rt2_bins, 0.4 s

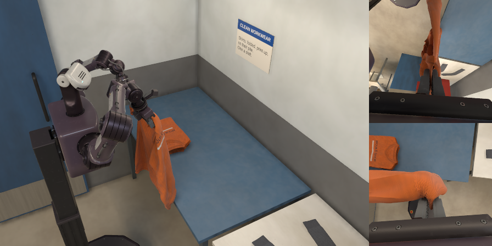R 356 -109 1358, 34 6 -94, 18 -98 0, 9. L 351 124 1337, 10 -57 -82, 98 18 0, 4. Base. Camera -66 -1258 2237, 38 72 -58, 88 -47 -1

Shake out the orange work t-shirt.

0 128 128 101 128 128 128 243 128 128 101 128 128 128 255 128 128 128
